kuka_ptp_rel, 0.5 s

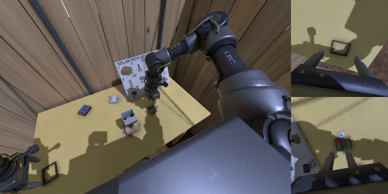R joints 106 29 -126 113 -59 2 75, 477 -229 87, 0 0 -100, -100 -10 0, 34. L joints 111 66 -134 137 -67 -12 -102, 329 402 78, 1 0 -100, -98 -22 -1, 95. Torso joints 781. Base. Camera 121 -30 622, 58 -25 -77, -40 -92 0

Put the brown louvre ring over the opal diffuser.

R: PTP_REL {A1 0.23, A2 0.05, A3 0.07, A4 0.12, A5 -0.10, A6 0.19, A7 0.07}
L: PTP_REL {A1 -15.24, A2 1.06, A3 9.12, A4 -4.25, A5 0.72, A6 -6.12, A7 -3.63}
SET_torso({t1 -1.9})
